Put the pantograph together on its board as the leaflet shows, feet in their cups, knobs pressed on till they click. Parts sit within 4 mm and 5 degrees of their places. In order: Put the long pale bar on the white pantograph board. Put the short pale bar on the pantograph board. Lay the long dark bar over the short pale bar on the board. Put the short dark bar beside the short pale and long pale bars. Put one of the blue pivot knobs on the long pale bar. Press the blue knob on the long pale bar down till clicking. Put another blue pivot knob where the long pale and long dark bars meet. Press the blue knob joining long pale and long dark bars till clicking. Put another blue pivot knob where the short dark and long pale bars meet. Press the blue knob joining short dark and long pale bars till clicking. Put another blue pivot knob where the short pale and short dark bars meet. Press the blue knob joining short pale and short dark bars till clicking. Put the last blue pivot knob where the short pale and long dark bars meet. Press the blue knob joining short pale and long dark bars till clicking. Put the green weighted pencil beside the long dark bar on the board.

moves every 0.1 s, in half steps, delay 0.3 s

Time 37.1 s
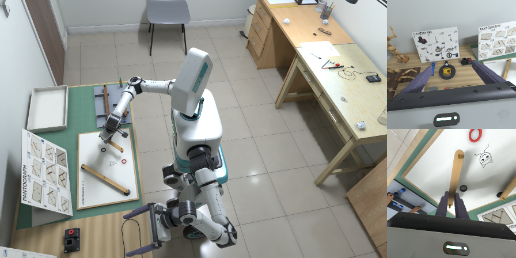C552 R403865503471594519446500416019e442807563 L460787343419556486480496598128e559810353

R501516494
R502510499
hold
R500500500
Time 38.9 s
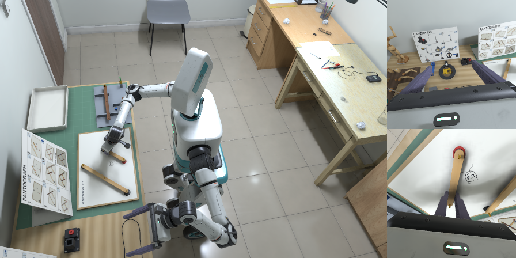C552 R405874492470594517451500413031e441811554 L460787343418556486480496598128e559810353

R498476501
R497466512498504497500
R496460528494508495500
R493462553490514493500
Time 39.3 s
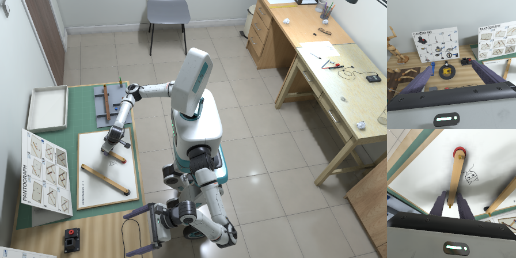C552 R406873492470594517451501413036e441810554 L460787343418556486480496598128e559810353

R487470575487518490500
R485480589485522486500
R486488594482524486500
R485492596481526485500
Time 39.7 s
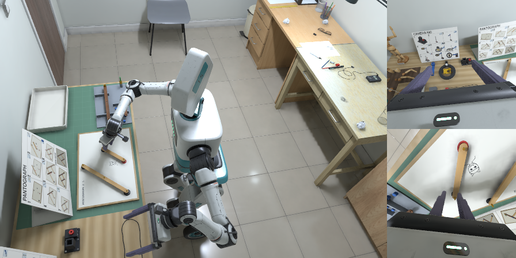C552 R404866498474595515446498416036e441807561 L460787343418556486480496598128e559810353

R484492598481526485500
R484492595482524486500
R484492595482524486500
R485494596482526486500
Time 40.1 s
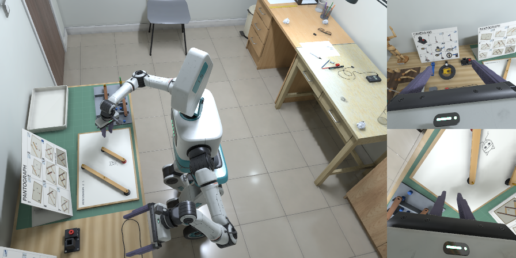C552 R401862518486599505432494427036e449804579 L460787343418556486480496598128e559810353

R483494596482526486500
R483492596482524486500
R484492595482524486500
R484492595482526486500
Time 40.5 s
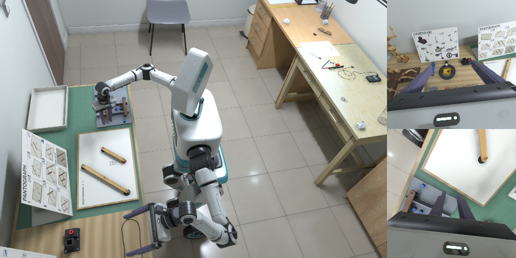C552 R397860539497600493419493442036e457802592 L460787343418556486480496598128e559810353

R483494593483524488500
R483498583486522488500
R486504568487518490500
R489510548492512493500
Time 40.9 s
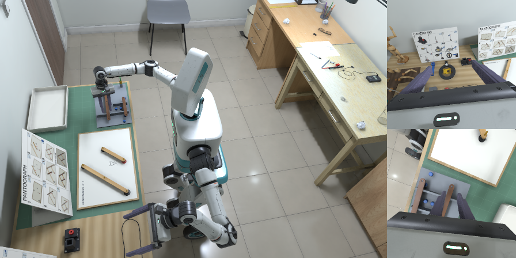C552 R394859560505597478409496460036e462800597 L460787343418556486480496598128e559810353

R494516532495508496500
R496518515499504498500
R499516506
R500510500
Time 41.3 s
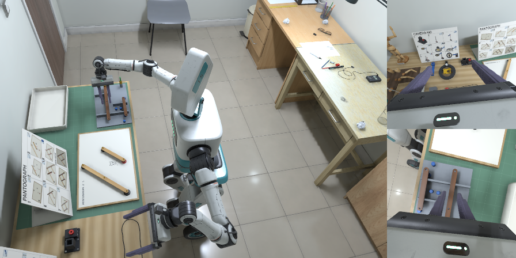C552 R391859575509594467404499472036e460799595 L460787343418556486480496598128e559810353

hold
hold
R499512498
R499526498
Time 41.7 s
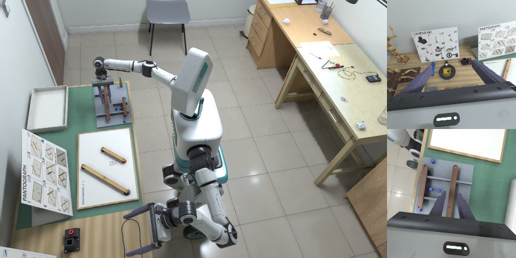C552 R390862577509594466403500474036e459800594 L460787343418556486480496598128e559810353

R499536498
R497538500501502502500
R499534498
R500522500
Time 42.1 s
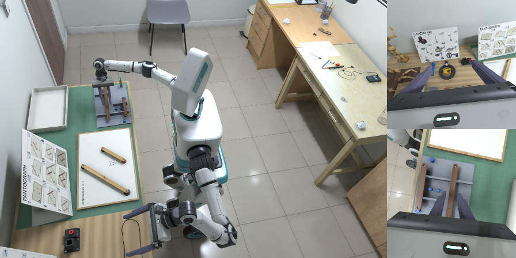C552 R390865577509594467403500474036e459801594 L460787343418556486480496598128e559810353

R500512500
hold
hold
R500498500500500500464
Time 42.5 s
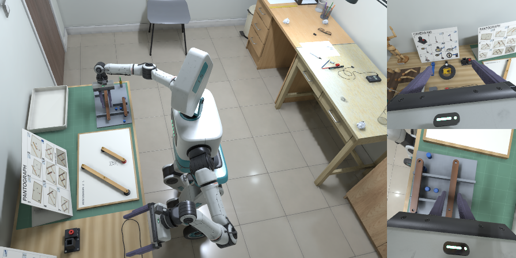C552 R390872577508594467403500475036e459804593 L460787343418556486480496598128e559810353

hold
hold
hold
hold
hold
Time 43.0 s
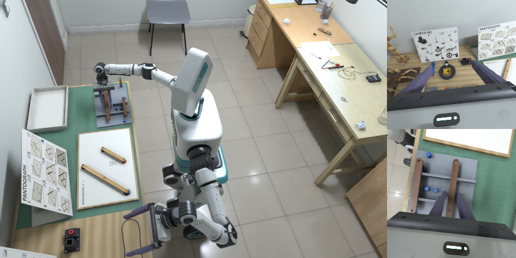C552 R390872577508594467403500475027e459804593 L460787343418556486480496598128e559810353

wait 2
R500488500
R500474497
R501464482500504500500
R500464460500510500500
R501470432500518500500
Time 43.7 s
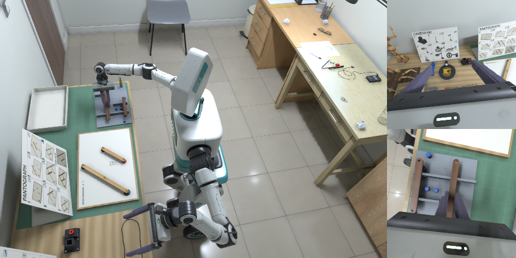C552 R390872577508594467403500475019e459803593 L460787343418556486480496598128e559810353

R501480409499526498500
R500488394499530498500
R499494390497530500500
R501498389498530501500
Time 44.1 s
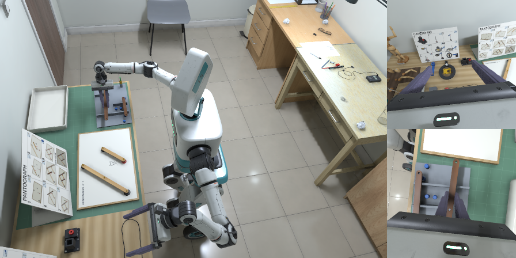C552 R390864568505594467402499482019e461802596 L460787343418556486480496598128e559810353

R501498389498532501500
R500498387499532498500
R499498390499532498500
R499498390498532501500
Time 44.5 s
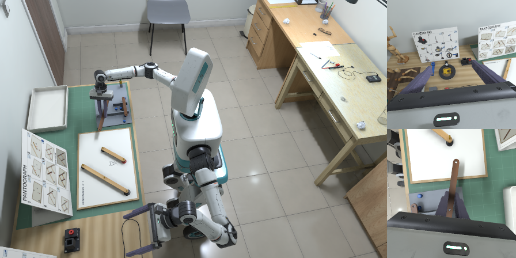C552 R390863545498594466400499505019e462804595 L460787343419556486480496598128e559810353

R499498390498532501500
R499500390500530500500
R501500392500530500500
R501502402498530501500
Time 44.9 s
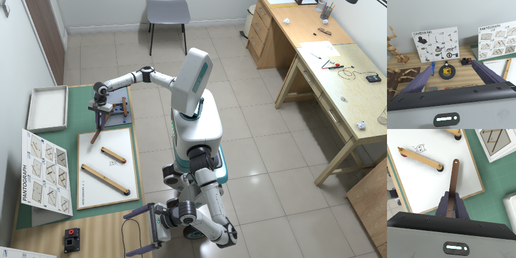C552 R390862521490594467404500529019e456807589 L460787343419556486480496598128e559810353

R499506413498526501500
R500512434500518500500
R500516457500512500500
R500518480
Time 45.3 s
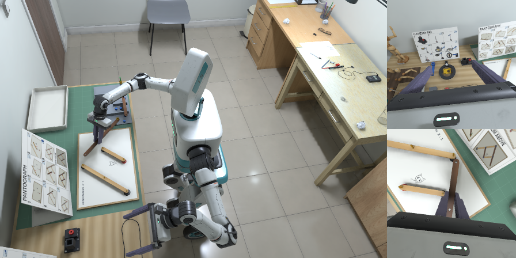C552 R391862497483594470413500549019e449810576 L460787343419556486480496598128e559810353

R501518494
hold
R500502503
hold
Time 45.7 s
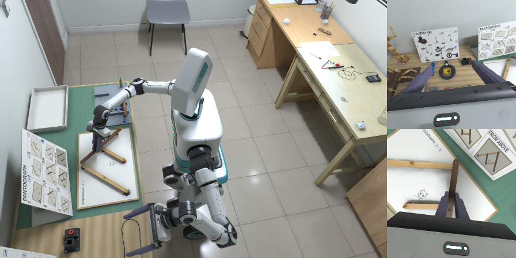C552 R391866487480594472418499558019e446812568 L460787343419556486480496598128e559810353

hold
R502504499499502498500
R502508499
R502512499499502498500
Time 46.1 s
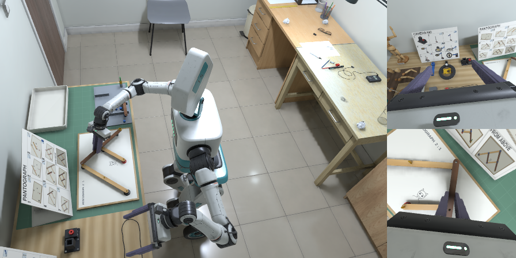C552 R391867487480594472418500558019e446813568 L460787343418556486480496598128e559810353

R502514499
R500516500
R500516500
R500514500
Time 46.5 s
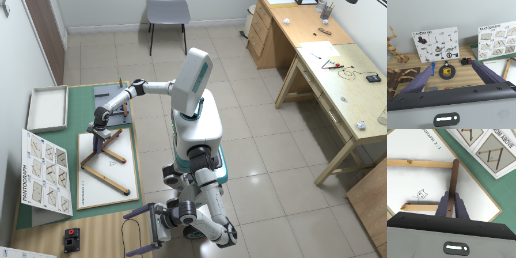C552 R391869487480594472419501559019e446813568 L460787343418556486480496598128e559810353

R500512500
hold
R500504500
hold
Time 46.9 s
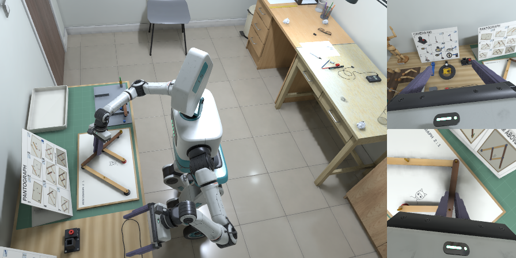C552 R391872487480594472419501559019e447815568 L460787343418556486480496598128e559810353

hold
R500502500500500500517
hold
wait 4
R500494500
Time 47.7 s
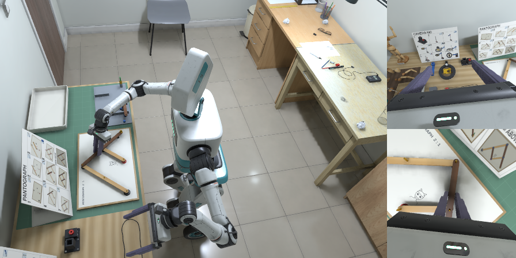C552 R391872487480594472419501559033e447815568 L460787343418556486480496598128e559810353

R500482500
R501470504
R503462510500496500500
R509462528500492500500
R517468555500484500500
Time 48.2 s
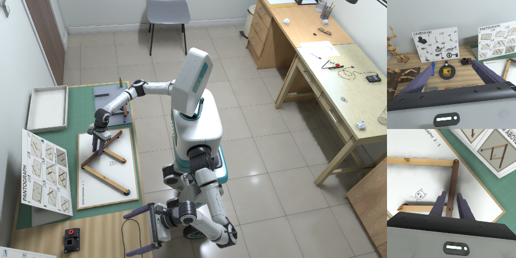C552 R391871487480594472419501559036e447814568 L460787343418556486480496598128e559810353

R524478577502478499500
R530484593502474499500
R532490599500472500500
R533492603500470500500
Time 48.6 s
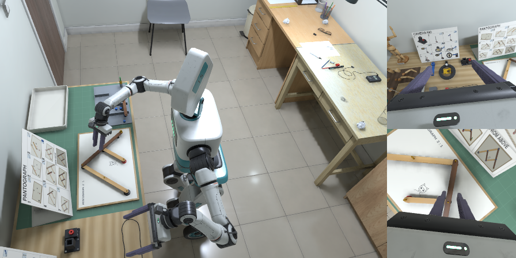C552 R393863494482594471415500553036e448811574 L460787343418556486480496598128e559810353

R533494603502470499500
R533494603502470499500
R533496603502470499500
R533496603502470499500
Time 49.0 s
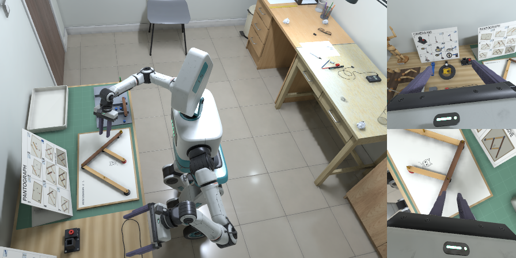C552 R399861515488594468406500535036e458807591 L460787343418556486480496598128e559810353

R533496603502470499500
R533494603502470499500
R533494603502470499500
R531496604502470499500
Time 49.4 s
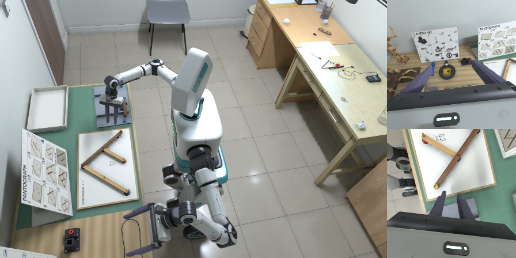C552 R406859537495594467401500513036e471802604 L460787343418556486480496598128e559810353

R529500598502472499500
R529504588502474499500
R523508570502480499500
R515514546503486500500
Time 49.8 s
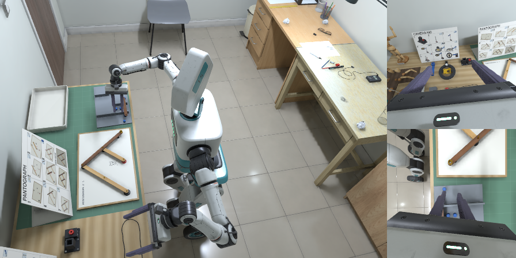C552 R413858560503594467400500491036e481796611 L460787343418556486480496598128e559810353

R508520527503492500500
R504520512
R500512503500500500500
hold
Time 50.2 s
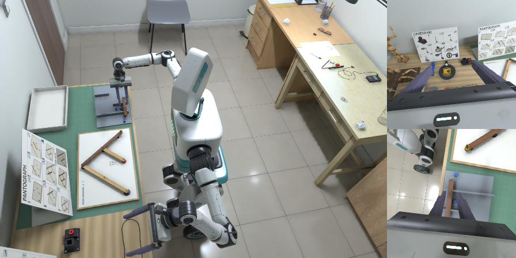C552 R418860575508595468403500476036e486793613 L460787343418556486480496598128e559810353

hold
hold
R500512497
R500526497
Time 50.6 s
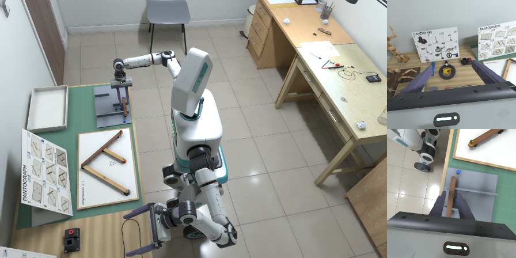C552 R418862577508595469403500475036e487793613 L460787343418556486480496598128e559810353

R499536498
R500540500
R500534500
R500522500
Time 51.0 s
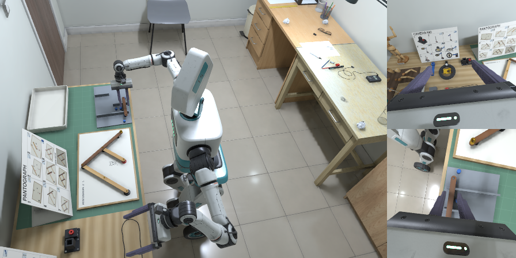C552 R419866577508595469403500475036e486794613 L460787343418556486480496598128e559810353

R500510500
R500504500
hold
R500500500500500500464
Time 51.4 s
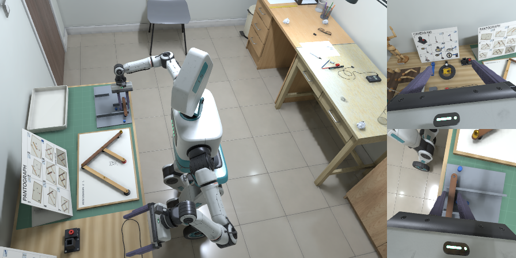C552 R418872577508595469403500475036e486795612 L460787343418556486480496598128e559810353

hold
hold
hold
hold
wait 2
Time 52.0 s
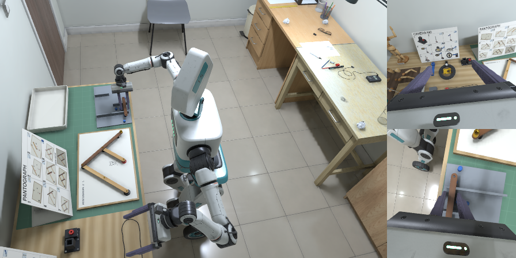C552 R418873577508595469403500475023e486796612 L460787343418556486480496598128e559810353

hold
R500488500
R500476497
R499466486500502500500
R499464468500506500500
R498470441500512500500
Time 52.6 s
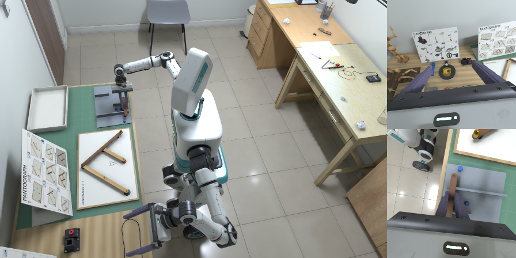C552 R419872577508595469403500475019e486795612 L460787343418556486480496598128e559810353

R497478417500518500500
R496486402500520500500
R499494396499522498500
R499498396497524500500
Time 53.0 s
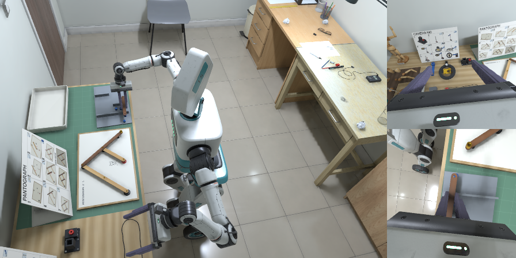C552 R418865570507595469402500480019e486794613 L460787343418556486480496598128e559810353

R499500396498524501500e464516479
R497500394498522501500
R497498394500522500500
R499500396499524498500
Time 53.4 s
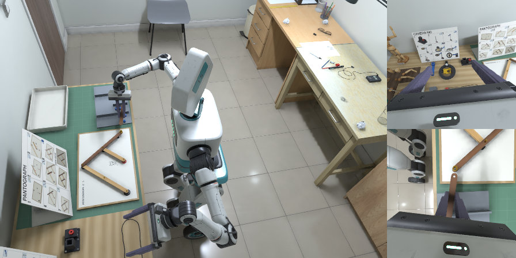C552 R418863548502595468400500496019e480798610 L460787343419556486480496598128e559810353

R499498396498524501500
R499498396498522501500
R497500394500522500500
R496500395500524500500
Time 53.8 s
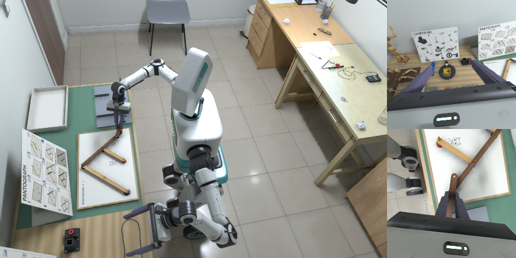C552 R418863524496595468401500513019e470804602 L460787343419556486480496598128e559810353

R497500397500524500500
R499498396498522501500
R499498396498522501500
R497500397498524501500
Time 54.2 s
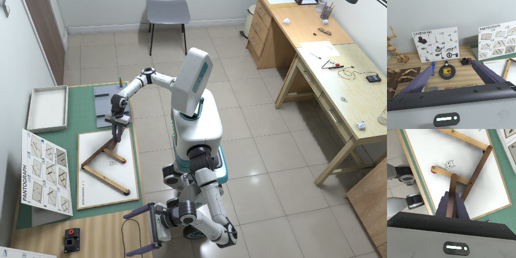C552 R417863502491595470404500530019e457811588 L460787343419556486480496598128e559810353

R498502401500524500500
R499504410498520501500
R499506423498516501500
R498512444498512501500
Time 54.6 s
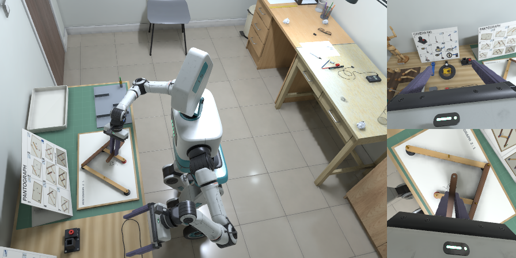C552 R417863479486595471411500546019e447815569 L460787343419556486480496598128e559810353

R498516464500508500500
R499518483
R502516496
hold
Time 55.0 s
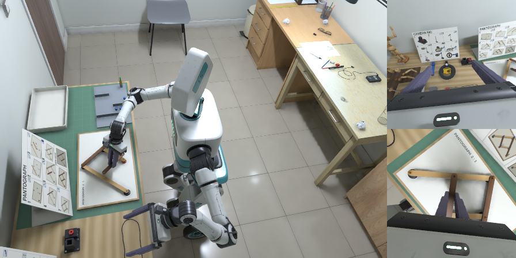C552 R417864462482595474418500557019e443817552 L460787343419556486480496598128e559810353

hold
hold
R499506498500502500500
R498514497
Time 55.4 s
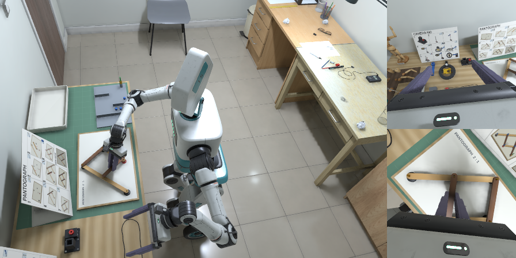C552 R417867460482595474418500558019e443818550 L460787343418556486480496598128e559810353

R500518497498502501500
R500518500
R501518502
R500516500
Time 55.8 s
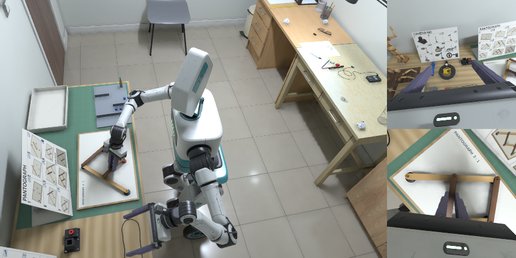C552 R417869459481595474419500559019e444819550 L460787343418556486480496598128e559810353

hold
hold
R500502500
hold
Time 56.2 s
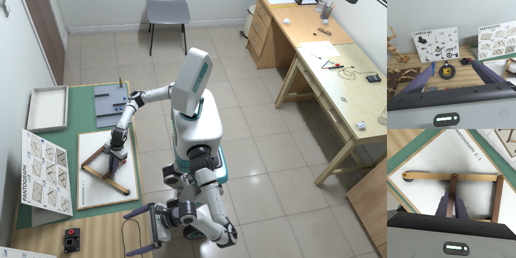C552 R417872460481595474419500559019e445820551 L460787343418556486480496598128e559810353

R500502500500500500517
hold
hold
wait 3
R500498500
